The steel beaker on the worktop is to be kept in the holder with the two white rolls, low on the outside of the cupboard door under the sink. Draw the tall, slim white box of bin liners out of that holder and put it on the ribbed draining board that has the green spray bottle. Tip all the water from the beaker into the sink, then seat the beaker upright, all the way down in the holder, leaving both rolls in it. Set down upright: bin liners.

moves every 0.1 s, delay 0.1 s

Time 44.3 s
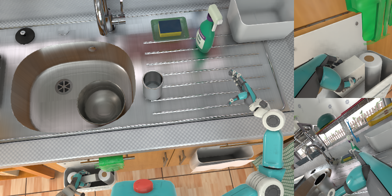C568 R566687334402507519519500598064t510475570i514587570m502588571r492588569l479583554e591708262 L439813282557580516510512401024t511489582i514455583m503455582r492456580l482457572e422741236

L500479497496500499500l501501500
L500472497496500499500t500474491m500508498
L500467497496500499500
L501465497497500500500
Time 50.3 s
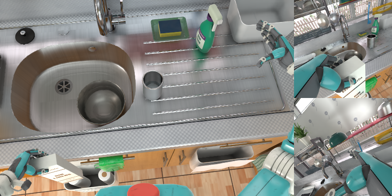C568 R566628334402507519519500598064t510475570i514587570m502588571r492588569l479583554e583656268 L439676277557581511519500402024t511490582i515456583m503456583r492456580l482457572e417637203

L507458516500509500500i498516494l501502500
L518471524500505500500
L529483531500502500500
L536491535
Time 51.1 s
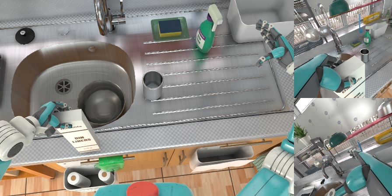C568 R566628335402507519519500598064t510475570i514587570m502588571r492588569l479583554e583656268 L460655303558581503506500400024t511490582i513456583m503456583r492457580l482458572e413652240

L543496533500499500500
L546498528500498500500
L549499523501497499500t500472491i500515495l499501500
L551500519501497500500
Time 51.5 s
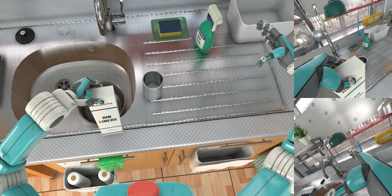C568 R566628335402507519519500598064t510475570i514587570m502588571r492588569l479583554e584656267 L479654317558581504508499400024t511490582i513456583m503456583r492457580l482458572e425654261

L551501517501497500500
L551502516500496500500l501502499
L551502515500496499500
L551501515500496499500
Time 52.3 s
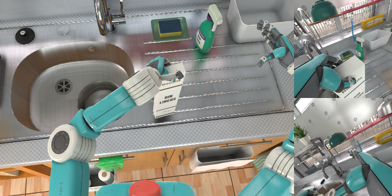C568 R566628335402507519519500598064t510475570i514587570m502588571r492588569l479583554e584656267 L523656332557581511519500402024t511490582i513456583m503456583r492457580l482458572e463649280

L531510509e542485494
L517514504500498499500e528495496
L506515500501499499500e512500498
L500514498
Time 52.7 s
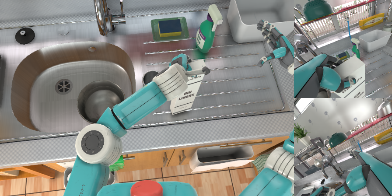C568 R567628335402507519519500598064t510475570i514587570m502588571r492588569l479583554e584656267 L536661336557581513522500403024t511490582i513456583m503456583r492457580l482458572e478643279

L498509497t499473491
L498505497
hold
hold
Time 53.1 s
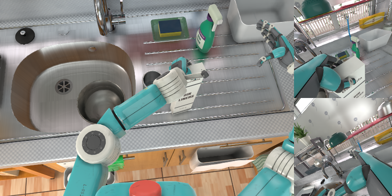C568 R566628335402507519519500598064t510475570i514587570m502588571r492588569l479583554e584656267 L536665337557581513522500402024t510490582i513456583m503456583r492457580l482458572e478644279

hold
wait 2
L497499496
L496499495
L496499495
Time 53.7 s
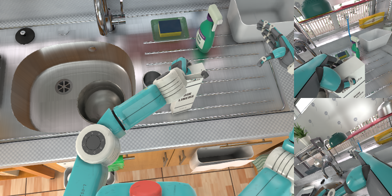C568 R566628335402507519519500598064t510475570i514587570m502588571r492588569l479583554e584656267 L536665336557581513522500402024t510490582i513456583m503456583r492456580l482458572e478644279

hold
hold
hold
L499500497t500481496i500510497m501505498r500502499l500501500
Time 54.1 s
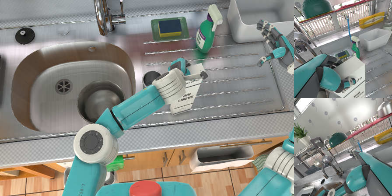C568 R566628335402507519519500598064t510475570i514587570m502588571r492588569l479583554e584656267 L535665336557581513522500402024t510490582i513456583m503456583r492456580l482458572e477644279

Lt500496500i500502500m500501500r500501500l500501500
Lt500502500i500498500m500498500r500498500l500498500
Lt500503500i500496500m500496500r500496500l500496500
Lt499505499i500492500m500493500r500492500l500491500
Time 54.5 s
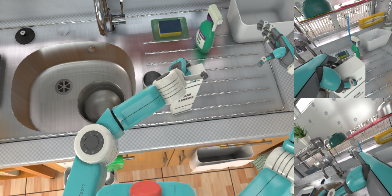C568 R566628335402507519519500598064t510475570i514587570m502588571r492588569l479583554e584656267 L535665336557581513522500402027t511492582i513455583m503455583r492456580l482457572e477644279

Lt500514499i500482499m500482500r500484500l499482499
Lt500516499i500479499m500478500r500480501l498479496
Lt500511499r500483500l500486496
Lr500490499l501492496
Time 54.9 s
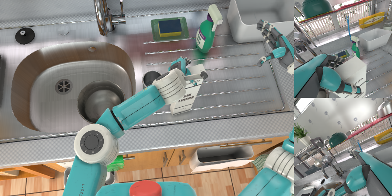C568 R566628335402507519519500598064t510475570i514587570m502588571r492588569l479583554e584656267 L535665336557581513522500402057t510505582i513437583m503438584r492440581l481439571e477644279

Lt500499500l501497498
Lt500499500
hold
hold
hold
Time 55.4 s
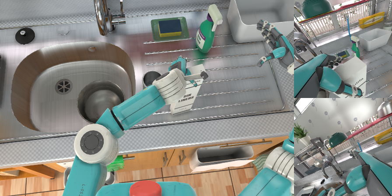C568 R566628335402507519519500598064t510475570i514587570m502588571r492588569l479583554e584656267 L535665336557581513522500402063t510508581i513431582m503430583r492430580l482433569e477644279

hold
hold
L496497496
L492490495e494490499
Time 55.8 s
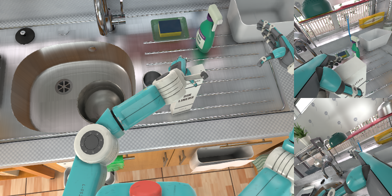C568 R566628335402507519519500598064t510475570i514587570m502588571r492588569l479583554e584656267 L535665336557581513522500402063t510508581i513431582m503430583r492430580l482433568e477644279

L486484495e489486500
L477481495501499498500e479488501
L469484496502498495500
L461490498503497491500
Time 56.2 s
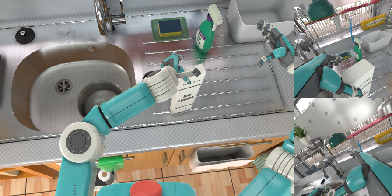C568 R566628335402507519519500598064t510475570i514587570m502588571r492588569l479583554e584656267 L530660335558580514522501403063t510508581i513431582m503430583r492430580l482432568e471640279

L456498500504496487500
L455505502506495485500
L459512502507494484500
L468520502507494484500
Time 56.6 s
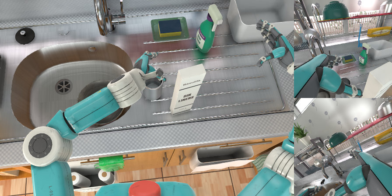C568 R566628335402507519519500598064t510475570i514587570m502588571r492588569l479583554e584656267 L511659337571566524529502404063t510508581i513431582m503430583r492430580l482432568e452644278

L477527502506495483500
L484532502506495483500
L487534502507495483500
L488535502507495483500
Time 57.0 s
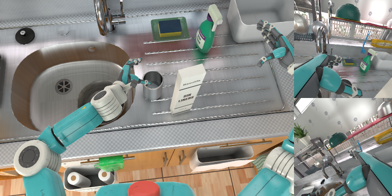C568 R566628335402507519519500598064t510475570i514587570m502588571r492588569l479583554e584656267 L502670339583544535538503407063t510508581i513431582m503430583r492430580l482432568e442658273

L489535501507495484500
L489535501507494484500
L489534502506495485500
L491530501505496487500
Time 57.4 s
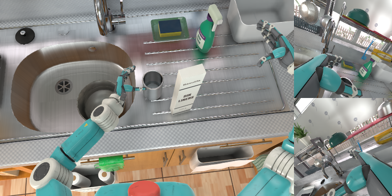C568 R566628335402507519519500598064t510475570i514587570m502588571r492588569l479583554e584656267 L498684341587519545545502411063t510508581i513431582m503430583r492430580l482432568e444678266

L493522500504497490500
L495512499502498494500
hold
hold
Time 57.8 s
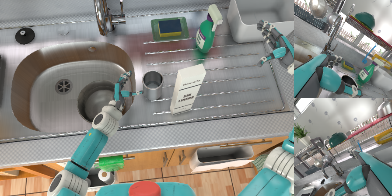C568 R566628335402507519519500598064t510475570i514587570m502588571r492588569l479583554e584656267 L496692341587507548548500412063t510508581i513431582m503430583r492430580l482432568e452688260

hold
hold
L500498499
L501498499
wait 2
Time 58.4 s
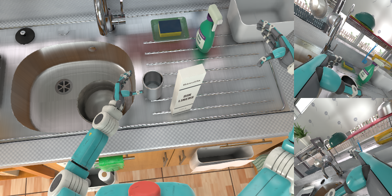C568 R566628335402507519519500598064t510475570i514587570m502588571r492588569l479583554e584656267 L496691342587507548548500412063t510508581i513431582m503430583r492430580l482432568e452688260

hold
R498502498 L499501499
R498508498e495511506 L499507499e504508502
R498516498e493521508 L499516498e504519501
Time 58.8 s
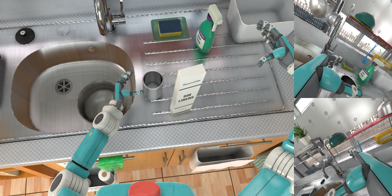C568 R566628335402507519519500598064t510475570i514587570m502588571r492588569l479583554e584657267 L496692342587507548548500412063t510508581i513431582m503430583r492430580l482432568e452689260

R498522498e493527508 L499523498e505525500
R498526498e495529505 L499527499e507525500
R499526498e496527504 L499525498e506524500
R499522497e496523505 L500520498e503522501
